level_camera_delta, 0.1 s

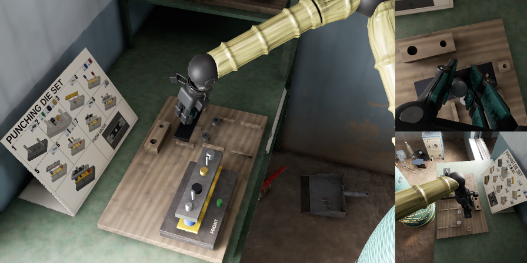R -47 957 997, -24 93 27, 75 0 66, 24. Camera 1080, -1 72 69, 100 1 0

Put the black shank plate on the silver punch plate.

R504455472500500500489
